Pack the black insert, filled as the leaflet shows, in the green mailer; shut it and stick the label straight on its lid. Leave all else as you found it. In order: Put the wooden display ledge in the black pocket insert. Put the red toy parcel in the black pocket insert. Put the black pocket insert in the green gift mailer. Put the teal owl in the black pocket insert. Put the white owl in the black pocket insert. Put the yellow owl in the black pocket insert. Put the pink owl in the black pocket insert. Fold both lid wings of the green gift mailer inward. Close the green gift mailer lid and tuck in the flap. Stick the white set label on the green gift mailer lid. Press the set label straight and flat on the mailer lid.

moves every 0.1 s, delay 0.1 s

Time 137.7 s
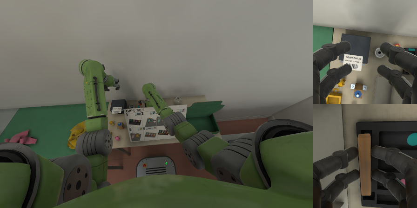C558 R485703358501599489485511598015t518485644i518516645m482516645r482485645e520625297 L422635366492591541598500519038t518527647i518473647m482473647r482527647e442604268 E495558

R502510499
R501507499
R501505499m500499500
R501504499
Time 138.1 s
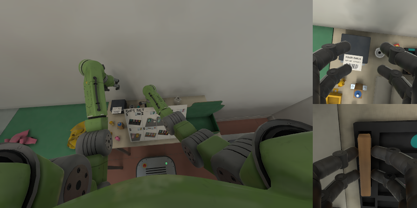C558 R485706358501599489485511598015t518485644i518516645m482515645r482485644e520625298 L422635366492591541598500519038t518527647i518473647m482473647r482527647e442604268 E495558

R501504499
hold
hold
Rr500502500
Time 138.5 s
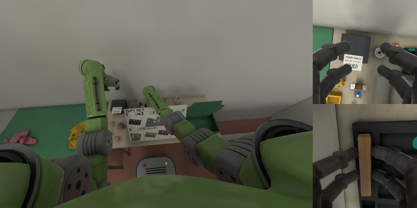C558 R485708358501599489485511598015t518485644i518516645m482516645r482485644e520625298 L422635366492591541598500519038t518527647i518473647m482473647r482527647e442604268 E495558

hold
Rt500497500i500502500m500501500r500499500
Rt500491501i500508501m500508501r500491501
Rt500491502i500509501m500511501r500488502
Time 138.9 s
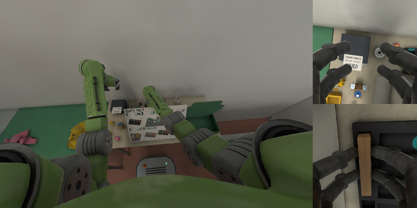C558 R485708358501599489485511598020t518482644i518518645m482517645r482484645e520625298 L422635366492591541598500519038t518527647i518473647m482473647r482527647e442604268 E495558

Rm500509501
Rt500497501i500504501r500495501
Ri500502501
hold
Rt500499500i500501500
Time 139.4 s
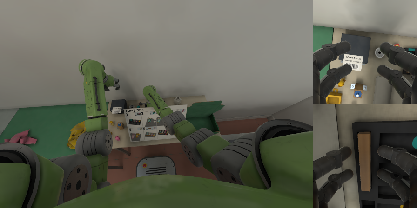C558 R485708358501599489485511598035t518474646i518526647m482526646r482474646e520625298 L422635366492591541598500519038t518527647i518473647m482473647r482527647e442604268 E495558

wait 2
R501492498
R501485498
R500481499
R500483499
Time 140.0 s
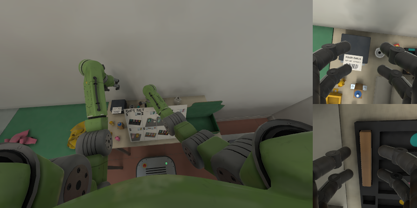C558 R485703357501599490485510598036t518474646i518526646m482526646r482474646e520625297 L422635366492591541598500519038t518527647i518473647m482473647r482527647e442604268 E495558

R501489499
R501495499
hold
hold
